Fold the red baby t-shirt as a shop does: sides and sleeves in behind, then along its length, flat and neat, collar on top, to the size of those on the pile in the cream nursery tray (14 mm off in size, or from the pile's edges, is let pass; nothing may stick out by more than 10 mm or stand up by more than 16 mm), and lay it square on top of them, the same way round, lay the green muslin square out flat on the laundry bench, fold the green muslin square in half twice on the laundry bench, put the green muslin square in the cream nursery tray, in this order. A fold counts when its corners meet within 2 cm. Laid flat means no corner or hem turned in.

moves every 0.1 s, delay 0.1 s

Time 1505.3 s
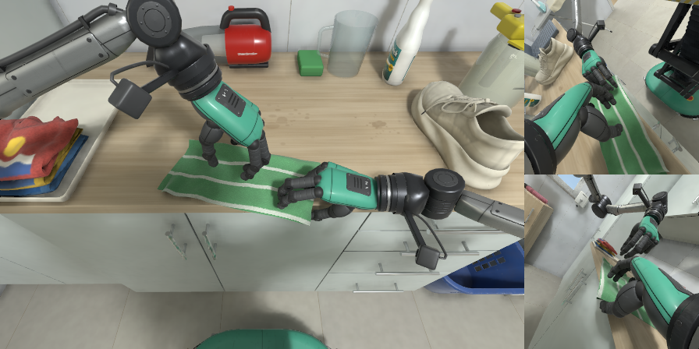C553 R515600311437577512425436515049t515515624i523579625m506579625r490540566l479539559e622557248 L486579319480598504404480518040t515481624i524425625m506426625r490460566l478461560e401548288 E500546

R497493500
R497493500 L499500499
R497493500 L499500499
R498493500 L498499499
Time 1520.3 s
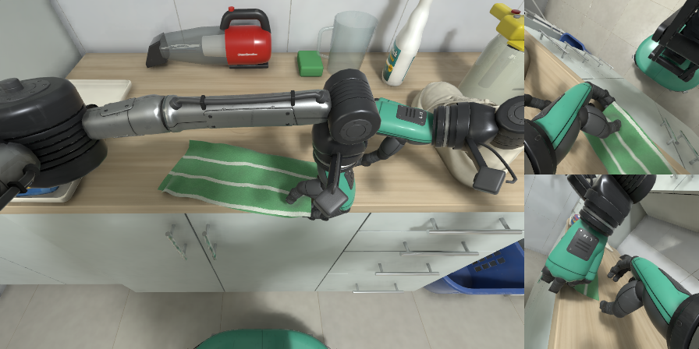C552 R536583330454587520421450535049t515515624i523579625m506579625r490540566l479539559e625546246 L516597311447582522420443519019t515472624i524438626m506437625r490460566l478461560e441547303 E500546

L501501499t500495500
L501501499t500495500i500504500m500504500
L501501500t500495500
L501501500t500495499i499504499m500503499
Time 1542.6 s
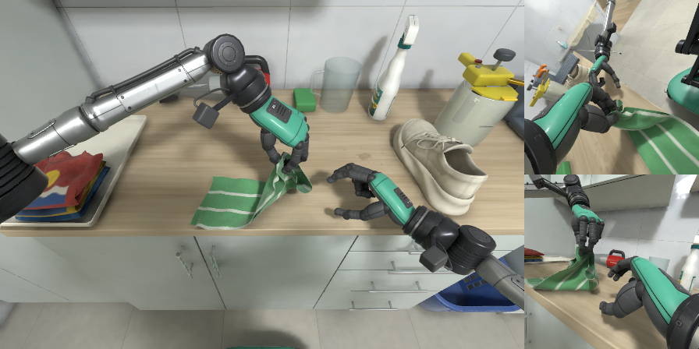C549 R539605331427558536486436575053t515513624i523581625m506581625r490540566l479539559e612577222 L509589338503600508406500534000t515460623i523446625m505448624r490457556l478459551e419554298 E500546

R492497496494510508500
R492497496494510508500t500498500i500502500m500502500
R492497496494511508500
R491496496494511509500t500498500i500502500m500502500
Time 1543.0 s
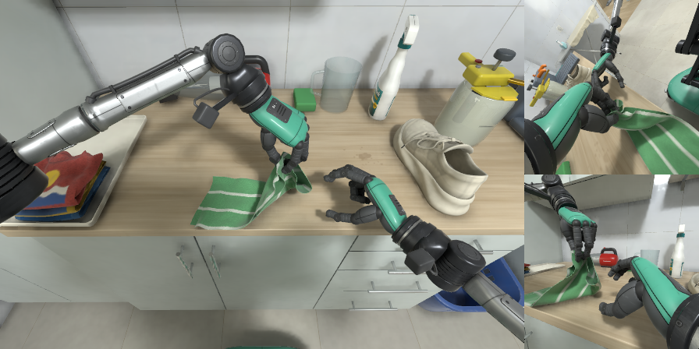C549 R535604329426553542505442581057t515511624i523583625m506583625r490540566l479539559e608581216 L509589338503600508406500534000t515460623i523446625m505448624r490457556l478459551e419554298 E500546

R491496496494511509500
R491496496494511509500t500498500i500502500m500502500e488508490
R491497496494510508500
R491497497495510508500t500498500i500502500m500502500
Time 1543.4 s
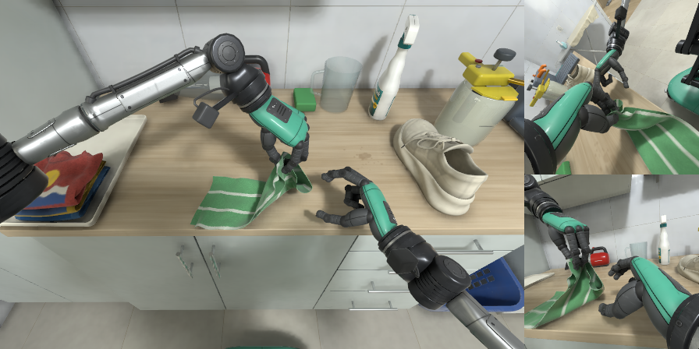C549 R532602328427547550526452584061t515509624i524585625m506585625r490540566l479539559e602584211 L509589338503600508406500534000t515460623i523446625m505448624r490457556l478459551e419554298 E500546

R492496497495510508500
R492497496495509508500t500498500i500502500m500502500
R493497496495508507500
R493497497495508506500t500498500
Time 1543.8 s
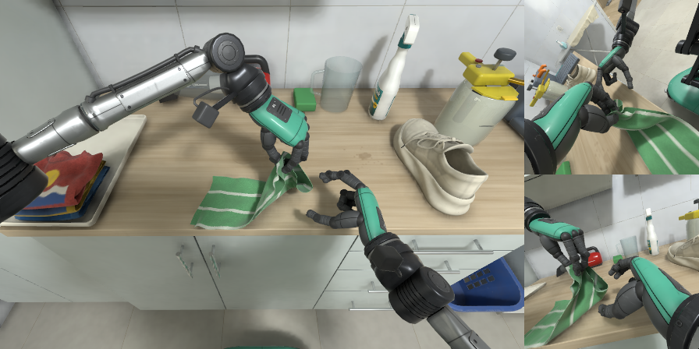C549 R528601327429542556543463582064t515507624i524587625m506587625r490540566l479539559e596588207 L509589338503600508406500534000t515460623i523446625m505448624r490457556l478459551e419554298 E500546

R494498498496507505500i500501500m500501500
R495498498497506504500
R497498499498503503500
hold
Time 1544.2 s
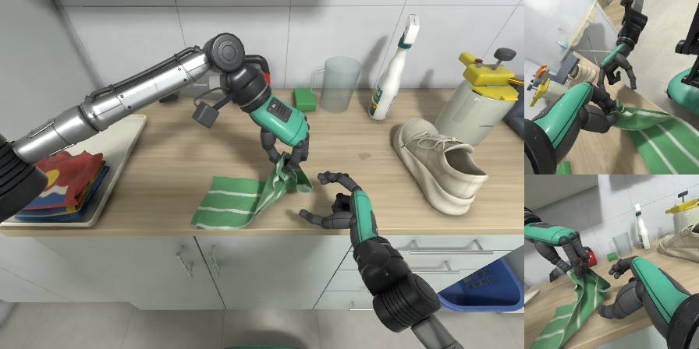C549 R526600326432541561553471579067t514506624i524588625m506588625r490540566l479539559e590590205 L509589338503600508406500534000t515460623i523446625m505448624r490457556l478459551e419554298 E500546

hold
hold
hold
R499501502
R498502504
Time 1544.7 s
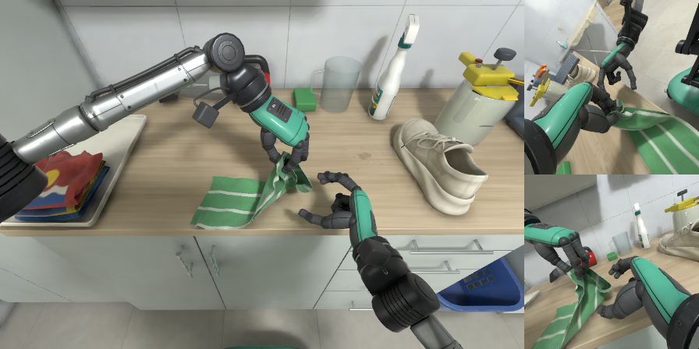C549 R526600326432540561554472579067t514506624i524588625m506588625r490540566l479539559e590591205 L509589338503600508406500534000t515460623i523446625m505448624r490457556l478459551e419554298 E500546

R497503506
R497503507
R497503507
R497504508
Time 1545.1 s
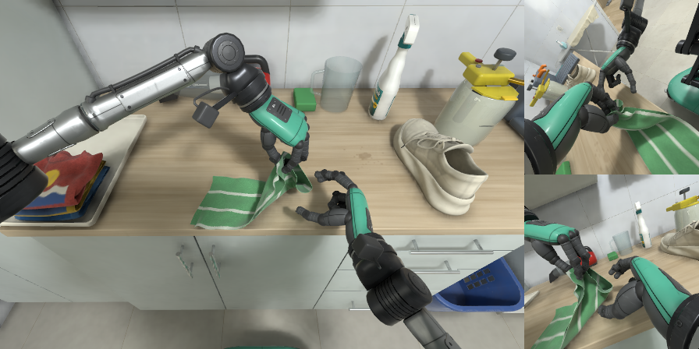C549 R525601328432540561554472579067t514506624i524588625m506588625r490540566l479539559e589592208 L509589338503600508406500534000t515460623i523446625m505448624r490457556l478459551e419554298 E500546

R496504508e493506507
R496504508
R496504508
R497504508
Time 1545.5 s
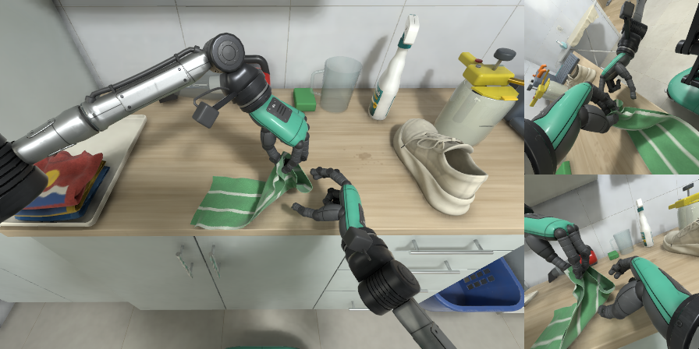C549 R523603332432540561554472579067t514506624i524588625m506588625r490540566l479539559e587595211 L509589338503600508406500534000t515460623i523446625m505448624r490457556l478459551e419554298 E500546

R497503508
R497503507
R497503506
R498503505
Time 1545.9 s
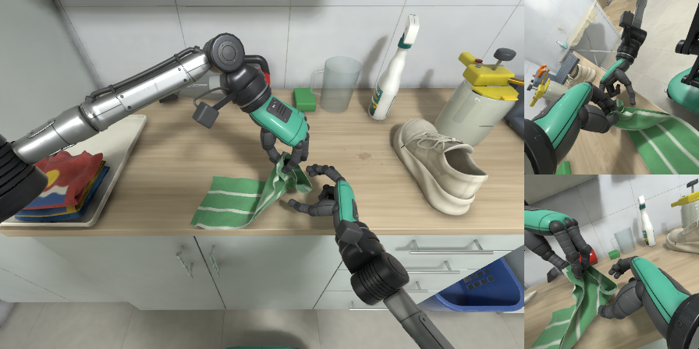C549 R522605336432540561554472579067t514506624i524588625m506588625r490540566l479539559e586597215 L509589338503600508406500534000t515460623i523446625m505448624r490457556l478459551e419554298 E500546

R499501503
hold
hold
Rt501503500i500497500m500497500
Rt501506500i500496500
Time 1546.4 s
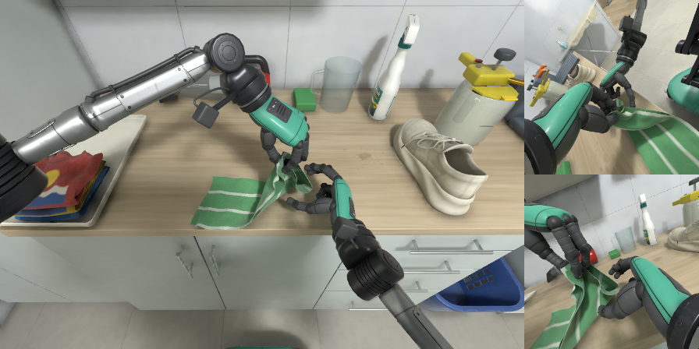C549 R521605337432540561554472579067t514506624i524588625m506588625r490540566l479539559e585597216 L509589338503600508406500534000t515460623i523446625m505448624r490457556l478459551e419554298 E500546

Rt500502500i500498500m500498500
Rt500507500i500496500m500496500
Rt500502500i500497500m500497500
Rt500504500m500498500
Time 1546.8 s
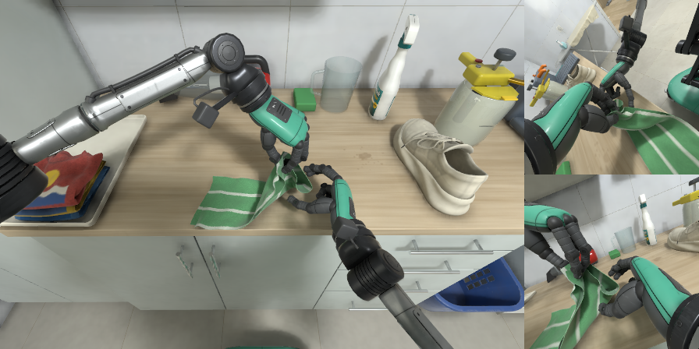C549 R521605337432540561554472579057t515511624i524583625m506584625r490540566l479539559e585597216 L509589338503600508406500534000t515460623i523446625m505448624r490457556l478459551e419554298 E500546

Rt500510499i500494500m500495499r500500498l500500498
Rt500499500i500499500m500499500r499500500l501500500
Rt500508499i500495500m500495499r500500499l500500499
Rt500497500i501500500m500499500r500500501l500500501
Rt500501500i500498500m500498500
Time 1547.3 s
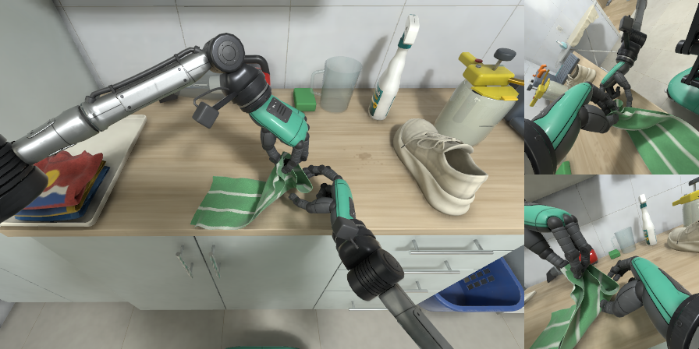C549 R521605337432540561554472579046t515518624i524578625m506579625r490540565l479539559e585597216 L509589338503600508406500534000t515460623i523446625m505448624r490457556l478459551e419554298 E500546

Rt500501500i500499500
Rt501510499i499495500m500496500r500500499l501500499
Rt500501500i500499500m500499500r500500501l501500500
Rt500507499i500496499m500496499r500500499l500500499
Rt499498501i500498500m500499500r500500501l500500501
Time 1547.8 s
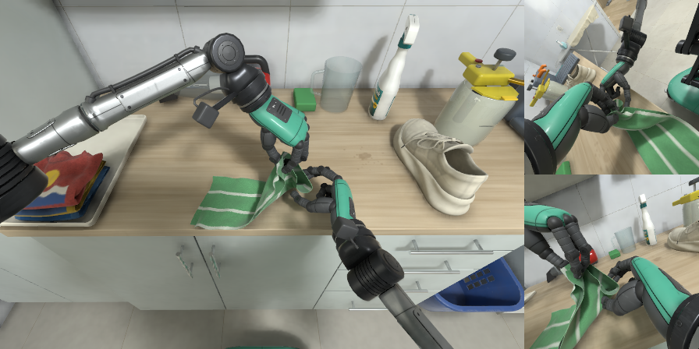C549 R521605337432540561554472579039t516522624i523575625m506576625r490540566l479539559e585597216 L509589338503600508406500534000t515460623i523446625m505448624r490457556l478459551e419554298 E500546

Rt500503500m500498500
Rt501511498i499494499m500494499r500501498l500500499
Rt500501500i500497500m500496500r500501500l501500500
Ri500501500m500501500r500500501
Rt500503500i500498500m500498500r500499500l501500500
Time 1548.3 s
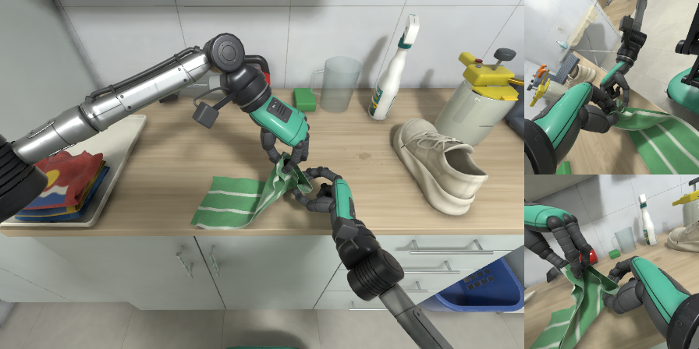C549 R521605337432540561554472579027t516528623i523570625m506571624r490541565l479539559e585597216 L509589338503600508406500534000t515460623i523446625m505448624r490457556l478459551e419554298 E500546

Rt501516496i499492498m500493498r500500497l500500498
Rt502524493i499488498m500488497
Rt499495501i501502501m500501501r500500501l500500501
Rt499491503i501505502m500503502
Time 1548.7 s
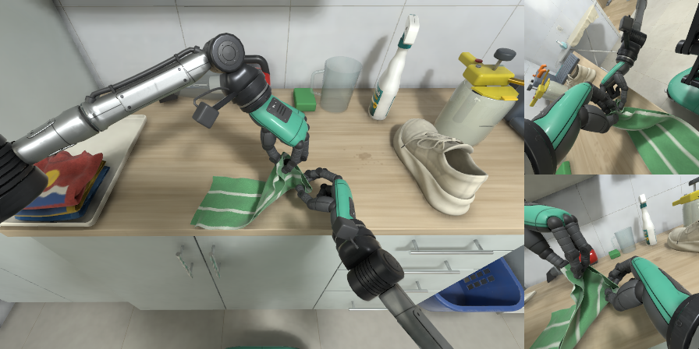C549 R521605337432540561554472579004t517543619i522562623m506563622r490541563l479539557e585597216 L509589338503600508406500534000t515460623i523446625m505448624r490457556l478459551e419554298 E500546

Rt499496502i500501501m500500501r500500501l500501500
Rt501512496i499493498m500493498r500500497l500500497
Rt502521493i499489497m499489497
Rt502517493i499491497m499491497r500500497l501500498
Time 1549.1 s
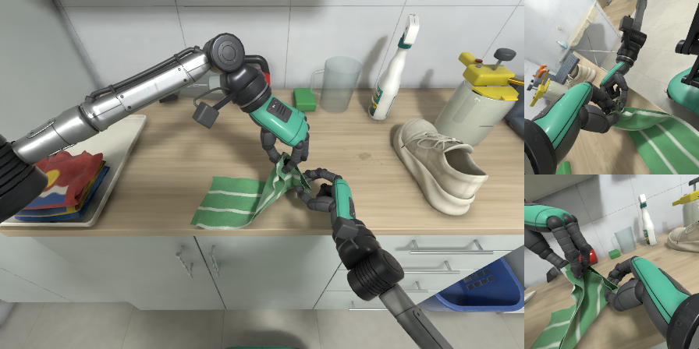C549 R521605337432540561554472579007t516541621i523562624m506563623r490540563l479539557e585597216 L509589338503600508406500534000t515460623i523446625m505448624r490457556l478459551e419554298 E500546

Rt501511496r500500497l501501498
Ri499494499m500495499l501501498
Rr500500497l500500498
Rt501509496i500492498m500495498r500500497l500500498
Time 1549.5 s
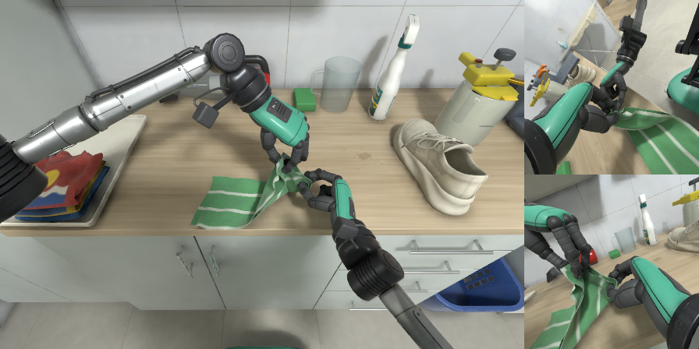C549 R521605337432540561554472579000t517547619i522560624m506558622r490540560l479540554e585597216 L509589338503600508406500534000t515460623i523446625m505448624r490457556l478459551e419554298 E500546

Rt501511496i500492498m500494498l500500498
Ri499491498r500501498l500501498
Rm500494498
Rt501512494i498490496m500493497
Rt501513494i499489496r499501499l500501499
Rm500493497
Rr499501499
Rr500502499
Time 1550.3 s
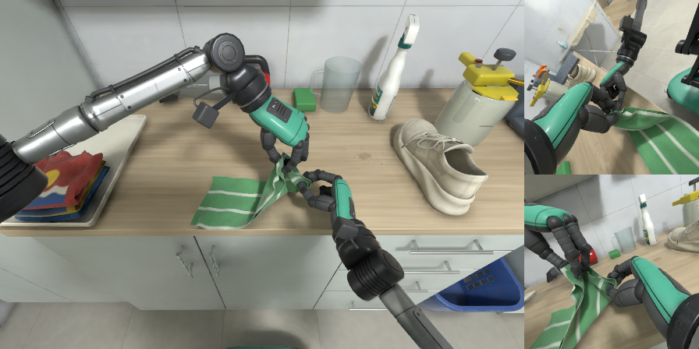C549 R521605337432540561554472579000t518547620i524559625m506556623r490542556l478542551e585597216 L509589338503600508406500534000t515460623i523446625m505448624r490457556l478459551e419554298 E500546

Rt500514494m499493497
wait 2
Rm500493497
R500499501500499499500
R500499502501497497500i497488496m500493497 L500499498
R500498503501495496500t500514493 L499499497500499500500
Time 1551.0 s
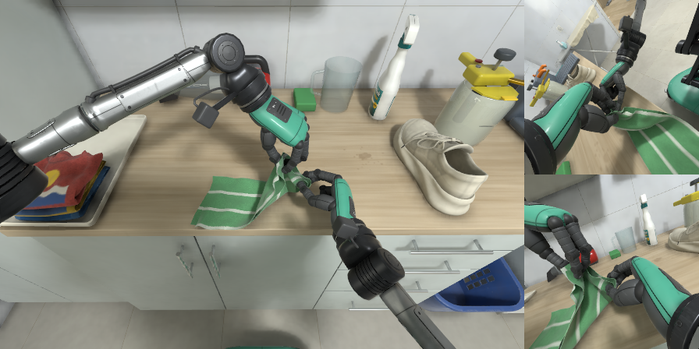C549 R521605337431541560553471580000t518547621i524559625m505556623r490543556l478542551e586597217 L509589338503600508406500534000t515460623i523446625m505448624r490457556l478459551e419554298 E500546

R500497504501495496500 L499500498
R500497505501494496500m500493496 L499500498
R500497505501493496500t501515493 L499500497
R500497505501493495500e524486521 L499500497500499500500
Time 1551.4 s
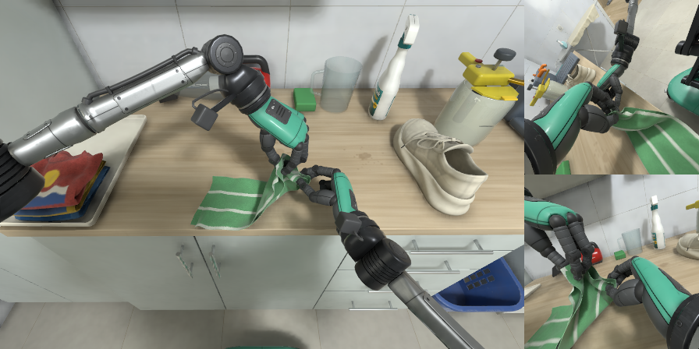C549 R521604339429544555544467584000t517547621i523559625m505555623r490543556l478542551e593595222 L508589336503600508406500533000t515460623i523446625m505448624r490457556l478459551e418554298 E500546

R500497505501493495500e527483525 L499500496
R500497506501492495500e526480526 L499500496500499499500
R500497506501492494500e524478526 L499500496
R499496505501491494500e522477526 L498499497500499500500
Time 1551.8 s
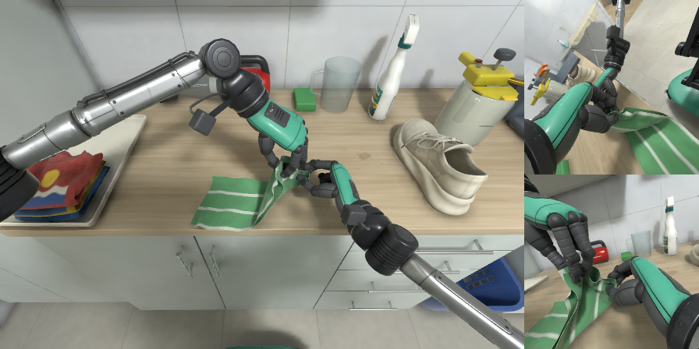C549 R520603341427549548531462587000t517548621i523559625m505555623r490543556l478542551e603588232 L508589335503600509405501532000t515460623i523446625m505448624r490457556l478459551e416555297 E500546

R499496505501491494500e520476526 L498500497
R499496506501491494500e518475526 L499500496500499500500
R499495506501491493500e515475525 L499499496
R498496504501490493500e513475523 L498500496501499500500
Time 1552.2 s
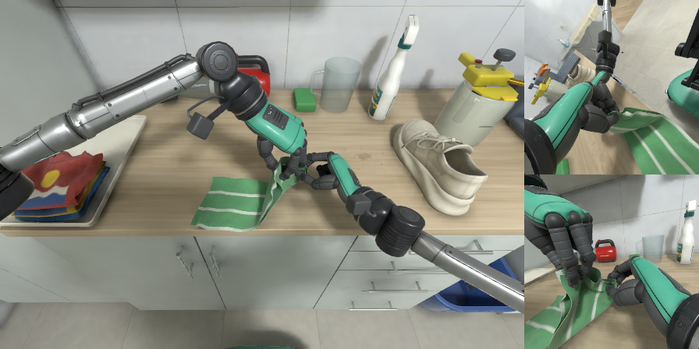C549 R520602343426555539516458589000t517548621i523559625m505555623r490543556l478542551e612578244 L507589333503600509405500530000t515460623i523446625m505448624r490457556l478459551e415555296 E500546

R498496504502490493500e511474522 L498499496
R497495504502490493500e509474522 L498500495500499500500
R497495503501489493500e507475521 L498500495
R497495503501489492500e506474521 L498500496500499500500
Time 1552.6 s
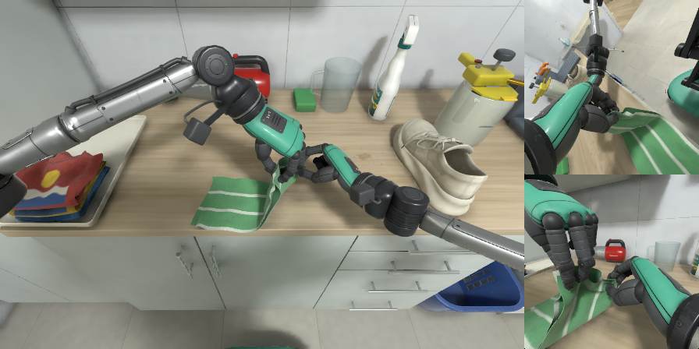C549 R518600345427562529498455589000t517548621i523559625m505555623r490543556l478542551e616567254 L507589332503600509404500529000t515460623i523446625m505448624r490457556l478459551e413555296 E500546

R496495503502489492500e504472522 L498500496
R495495503502489492500e502469523 L498500496500498499500
R495494503502488492500e499468524 L497500496
R494494503501488492500 L497500496501499500500
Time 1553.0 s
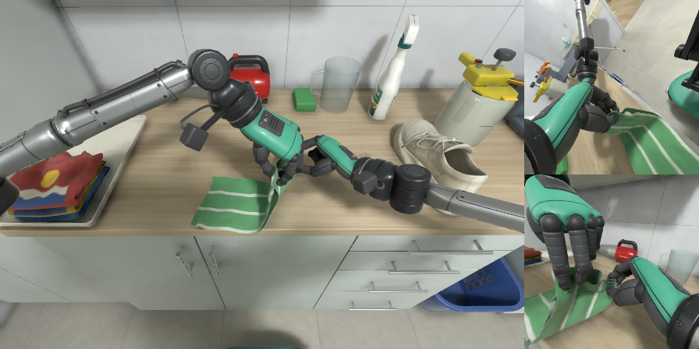C549 R516599346431570519477454586000t517548621i523559625m505555623r490543556l478542551e618555263 L506589330503599510404501527000t515460623i523446625m505448624r490457556l478459551e411556294 E500546

R494495503501489492500 L497500495501499500500
R494494503502489492500 L497500496500498500500
R494494504502488491500 L497500497
R494495504502488491500 L497500496500499500500
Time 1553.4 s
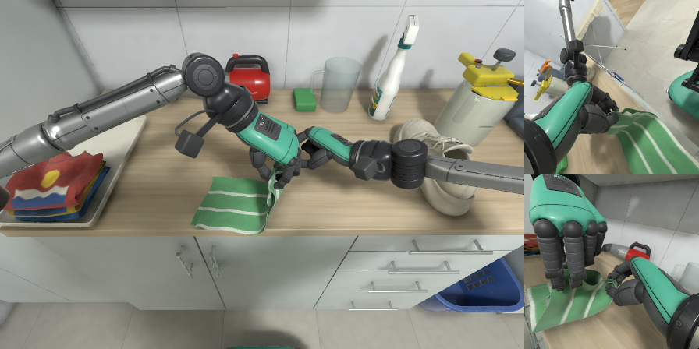C549 R514597347437577510458456579000t517548621i523559625m505555623r490543556l478542551e616543272 L504589328503599510403500525000t515460623i523446625m505448624r490457556l478459551e409556293 E500546

R494495503502488492500e490479516 L497501496
R494495503502488492500e490484514 L497501497501498500500
R495495503501489492500e490486513 L498500497i498513495
R495496502501490492500e491489511 L498500497500499500500
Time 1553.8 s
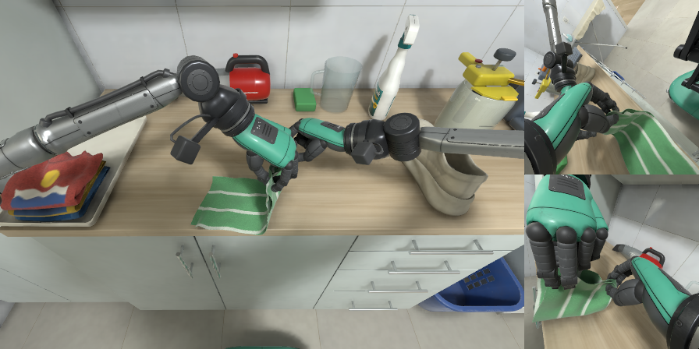C549 R512595348447585502439460568000t517548621i523559625m505556623r490543556l478542551e612534279 L503590327503599511403500523000t515460623i523446625m505448624r490457556l478459551e407556292 E500546

R495496502502490492500e491493510 L498500497500499500500
R494496502502489493500e491496509 L498500497
R494496502502490493500e491498509 L498500497500499500500m501510495
R495497500501491493500e491498509 L498500497
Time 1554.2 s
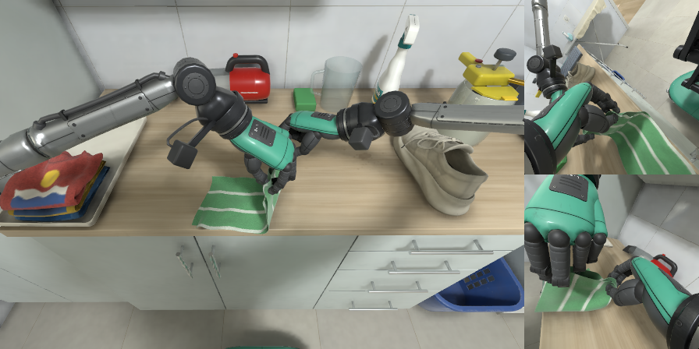C549 R510594349457590496425466557000t517548621i523559625m505555623r490543556l478542551e608531284 L502590326503599512402500522000t514459623i524448625m505448624r490457556l478459551e405556291 E500546

R495498500501491493500 L498501497500499500500t503478490m500510495
R495495502502491494500 L498499498501499499500t503477490
R495497501502491494500 L498501498
R496497500502491494500 L498500497500499500500
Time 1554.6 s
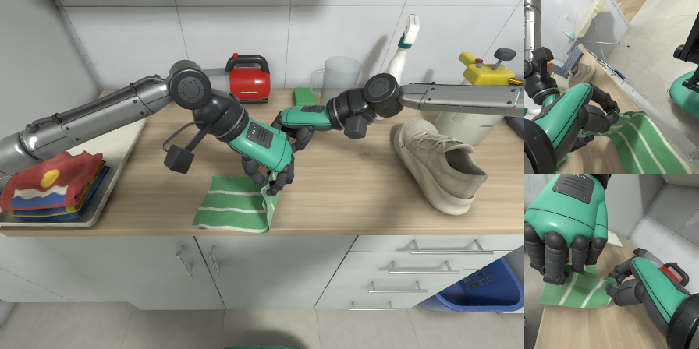C549 R508592348467594493415473545000t517548621i523559625m505555623r490543556l478542551e604529288 L501590325503599512402501520000t515459623i524448625m507448624r490457556l478459551e404556290 E500546

R496498499501492494500 L499500497
R496498499501492494500 L499500498500499500500
R496498500501492495500 L499500498
R496498499501493495500 L498500498501499500500
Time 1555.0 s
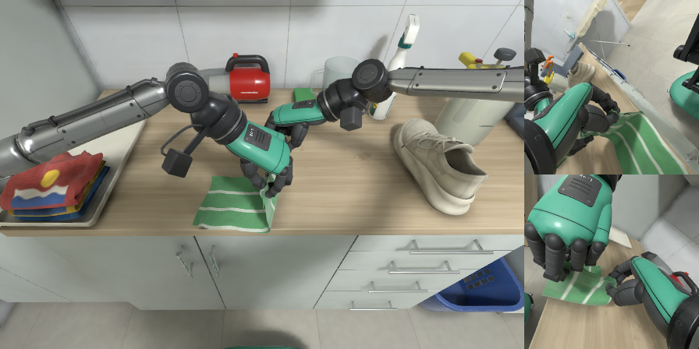C549 R507592348477597491408481533000t517548621i523559625m505555623r490543556l478542551e600527291 L501590324503599512402500519000t515459623i525448625m507448624r490457556l478459551e403556289 E500546

R496498499501494495500
R496498499501494495500 L499500498
R497498499501494496500 L499500498500499500500i496512495
R497499499501494496500
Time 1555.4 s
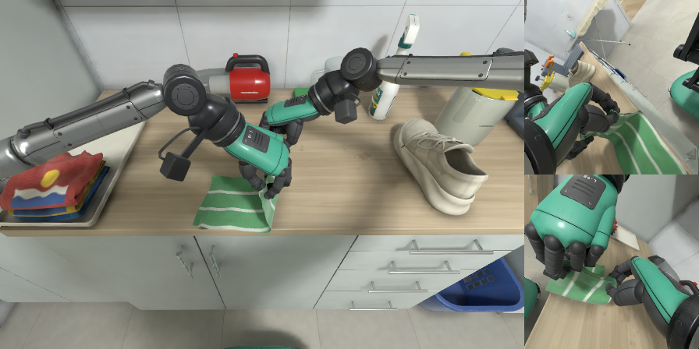C549 R505591348485598491404487524000t517548621i523559625m505555623r490543556l478542551e596525294 L500590323503599513402500518000t515459623i524448625m507448624r490457556l478459551e402556288 E500546

R497499499501495496500e492493504 L499500499
R498499499501496498500
R499499500500498499500
hold
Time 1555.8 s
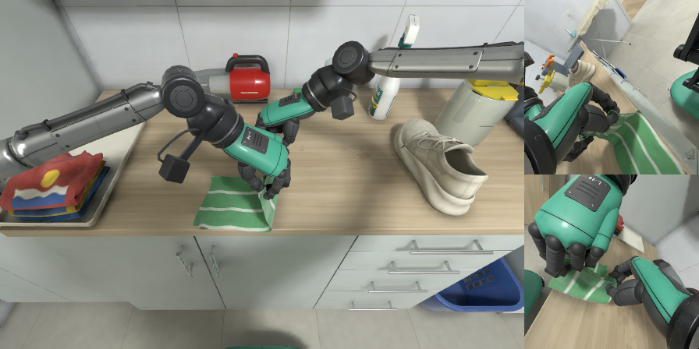C549 R505591347489599491402491517000t517548621i523559625m505555623r490543556l478542551e593523295 L500591323503599513401500517000t515459624i524448625m507448624r490457556l478459551e402556288 E500546

hold
R498501499500500499500 L497500500500500499500
R495501499 L494501500499500497500
R492502500500500498500 L492502500499499496500
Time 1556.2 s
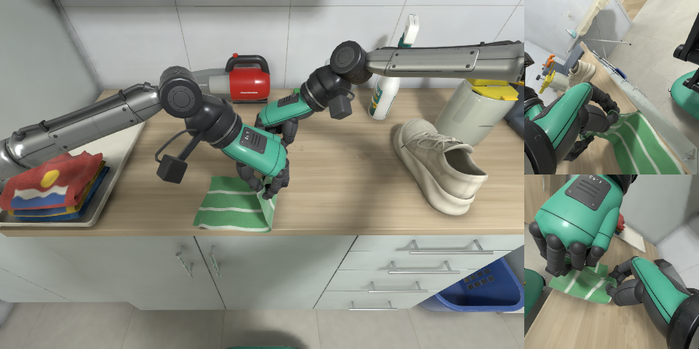C549 R504591347491599491402492517000t517548621i523559625m505555623r490543556l478542551e592523296 L499591323504599513401501517000t515459624i524448625m507448624r490457556l478459551e401556287 E500546

R492502500500500497500 L492502500499499496500
R492502500500500497500 L491502500499500496500
R492503500500500497500 L491503500499500496500
R491503500500499497500 L491504501499500495500
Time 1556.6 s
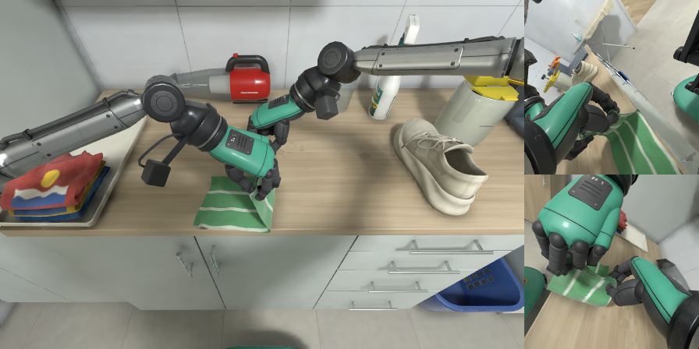C549 R501593347494599491402496517000t517548621i523559625m505555623r490543556l478542551e589522298 L496592323510599512402508516000t515459624i524448625m507448624r490457556l478459551e397557284 E500546

R490503500500499497500 L489504501499500495500
R489504500500500496500 L489504500499500495500
R490505500500500496500 L489505500499499495500
R490505500500500496500e485495505 L489505501499499494500
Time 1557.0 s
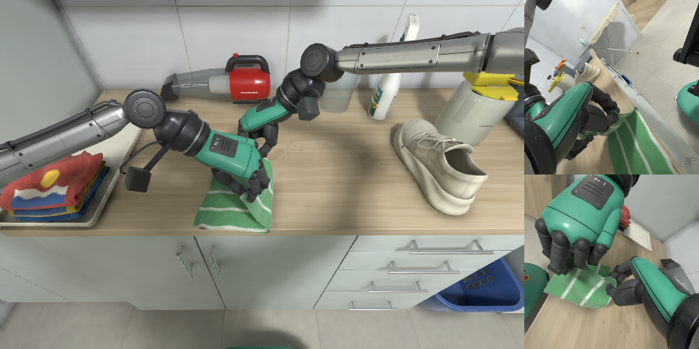C549 R496594347500600490401502516000t517548621i523559625m505555623r490543556l478542551e583522300 L492594323517598510402515516000t515459624i524448625m507448624r490457556l478459551e393559278 E500546

R489505500500500496500e483494505 L489506500498500494500
R489504500500500496500 L488506500498500494500
R490506500500499496500 L488506501498500494500
R490506500500499496500 L488507501499500494500
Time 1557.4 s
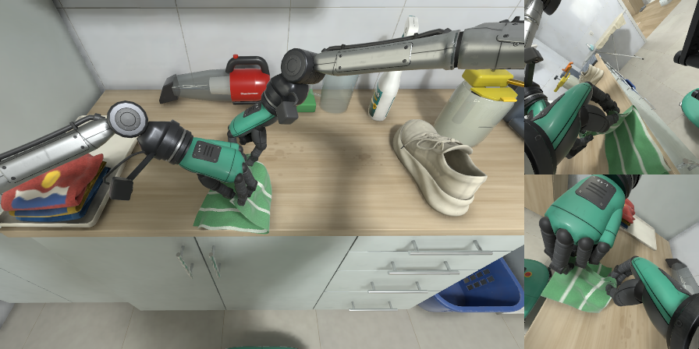C549 R492597348506599490402508516000t517548621i523559625m505555623r490543556l478542551e576520302 L487597324526596508404525515000t515459624i524448625m507448624r490457556l478459551e389560273 E500546

R489506500500500496500 L489507501499500494500
R489506500500500496500 L489507501498500494500
R490507500500499496500 L489508501498499495500
R491507500500499496500 L489508500499499495500
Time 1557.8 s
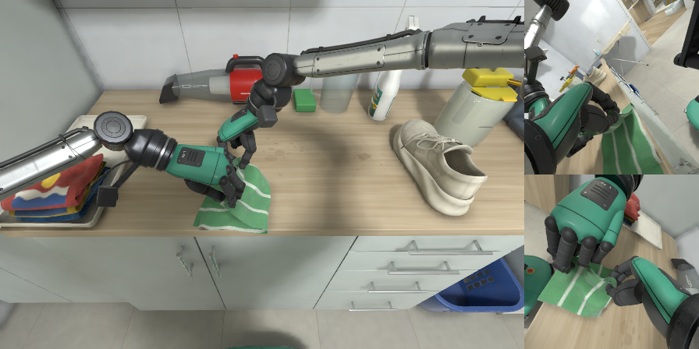C549 R488600348512599489402514515000t517548621i523559625m505555623r490543556l478542551e569521304 L482600324535594506407534514000t515459624i524448625m507448624r490457556l478459551e387561268 E500546

R491507500500500497500 L490508500499500494500
R491508500500500497500e488508503 L490508501498500494500
R492508500500500497500e488508503 L490508501498500495500
R492507500500499497500e487505502 L491509500499500495500
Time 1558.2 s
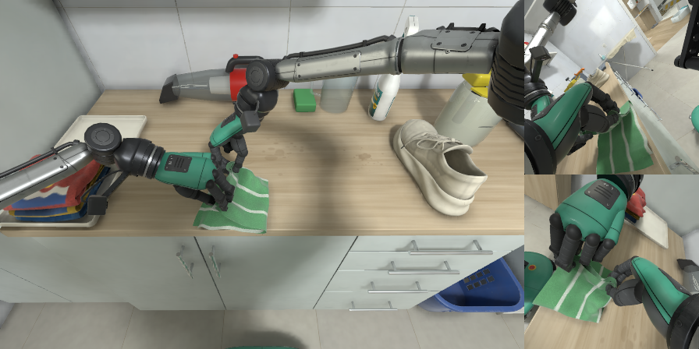C549 R484604348518598489403519514000t517548621i523559625m505555623r490543556l478542551e563523305 L478603324543590504410542513000t515459624i524448625m507448624r490457556l478459551e385563264 E500546

R492506501500499497500e486505502 L492508500499500495500
R492508500500500497500 L492508500499500496500e499501497
R493508499500500497500 L492508500499500496500
R494506500500500497500 L493508501499500496500
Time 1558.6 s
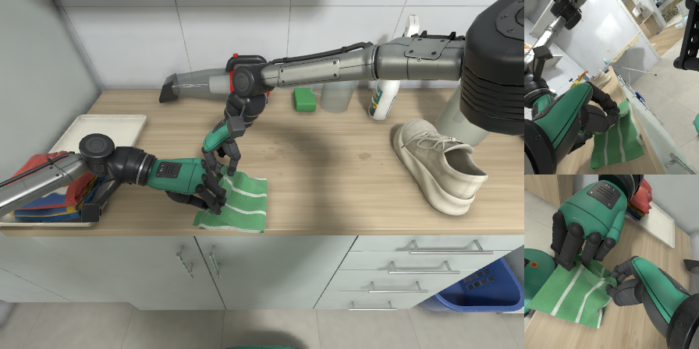C549 R480607348522597489404523514000t517548621i523559625m505555623r490543556l478542551e557525306 L474607324549587503413548512000t515459624i524448625m507448624r490457556l478459551e384564261 E500546

R494507500500500497500e491507500 L494509500498500496500
R494506500500499498500e492510501 L494507500499500496500
R496506501500499498500e494509500 L494506501499500497500
R496505501501500498500e493505500 L495506500499500497500
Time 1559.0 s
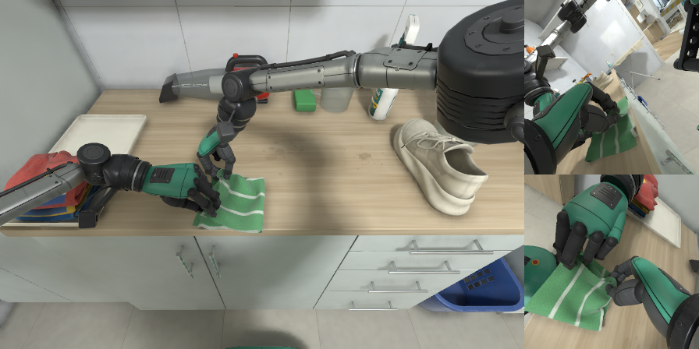C549 R478609348526596489405527513000t517548621i523559625m505555623r490543556l478542551e553528306 L471610324554584502416554511000t515459624i524448625m507448624r490457556l478459551e385566260 E500546

R497505500500500498500e493505500 L497505500
R498502499 L498503500500500499500
R499500500
hold
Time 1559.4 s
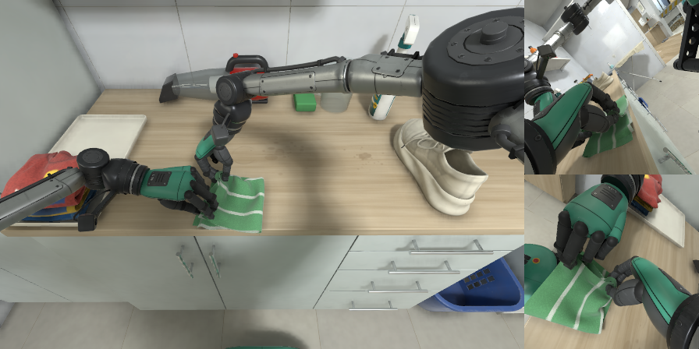C549 R477611348528595489405529513000t517548621i523559625m505555623r490543556l478542551e550530306 L470612325556583501418556511000t515459624i524448625m507448624r490457556l478459551e385567259 E500546

hold
R499500500 L499500499499500499500
R498501500501500499500 L498501499
R497501500501500498500 L498502499500501499500
R496501500500500498500 L498502499500501498500
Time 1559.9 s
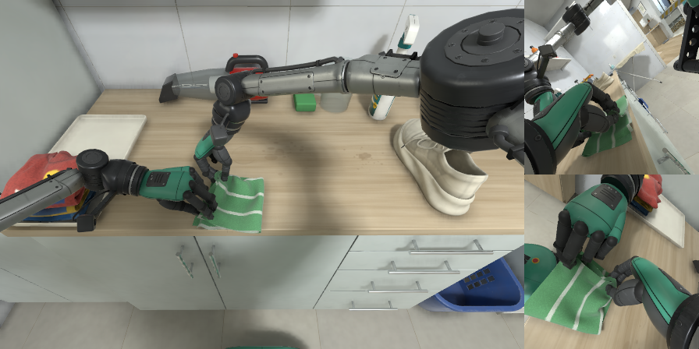C549 R477611348528595489405530513000t517548621i523559625m505555623r490543556l478542551e549530306 L470612324557582501418557510000t515459624i524448625m507448624r490457556l478459551e385567259 E500546

R496501501500500498500 L497502500499500498500
R496502501500500497500 L497502500499500498500
R496502501500500497500e492508499 L497502499499500497500
R496501500500500498500e494509500 L497503498
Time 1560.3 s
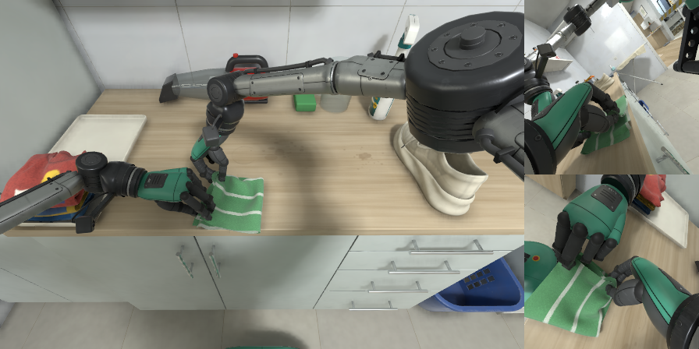C549 R475612348532594489407533513000t517548621i523559625m505555623r490543556l478542551e546531306 L469613324559580500420559510000t515459624i524448625m507448624r490457556l478459551e386568259 E500546

R497501501500500498500e494506499 L497503499499501498500
R497502501501499498500e493505499 L497502499499501498500
R497501501501500498500e495505499 L498502499
R497500501e496505499 L498502499500500499500
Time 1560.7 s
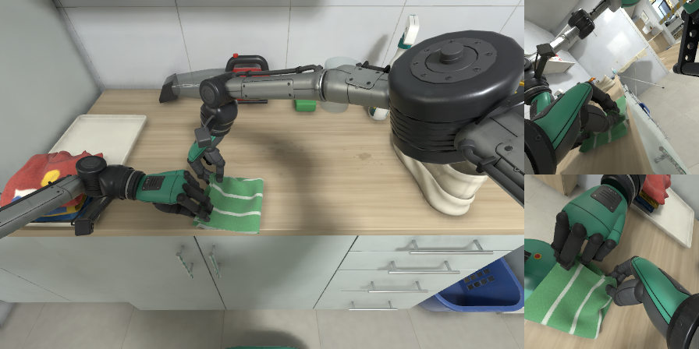C549 R473613348535593489408536512000t517548621i523560625m505555623r490543556l478542551e543534306 L468614324562578498422562510000t515459624i524448625m507448624r490457556l478459551e386569259 E500546

R499500501500500499500
hold
hold
R500500501500500501500t500513494m500493497 L502498499500500502500
